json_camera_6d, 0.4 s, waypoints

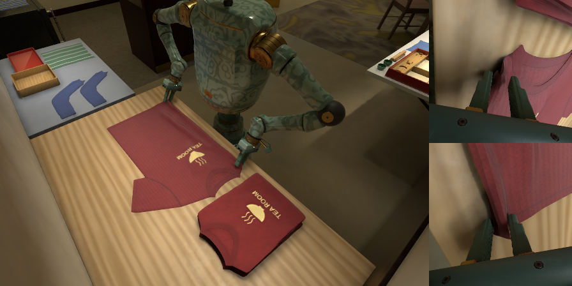R -280 -257 1506, -39 83 41, -66 5 -75, 24. L 117 93 1175, -38 82 42, -68 6 -73, 24. Base. Camera 949, 0 -68 -73
{"right": {"position": [-0.280, -0.257, 1.506], "rotation": [0.638, 0.562, -0.527, -0.663, 0.051, -0.747], "gripper": 0.024}, "left": {"position": [0.117, 0.093, 1.175], "rotation": [0.628, 0.567, -0.534, -0.678, 0.061, -0.733], "gripper": 0.024}, "base": [0.000, 0.000, 0.000]}

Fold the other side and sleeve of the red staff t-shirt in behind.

{"right": {"position": [-0.277, -0.261, 1.506], "rotation": [0.637, 0.563, -0.527, -0.663, 0.052, -0.747], "gripper": 0.024}, "left": {"position": [0.121, 0.088, 1.174], "rotation": [0.628, 0.566, -0.533, -0.676, 0.059, -0.734], "gripper": 0.025}, "base": [0.000, 0.000, -0.001]}
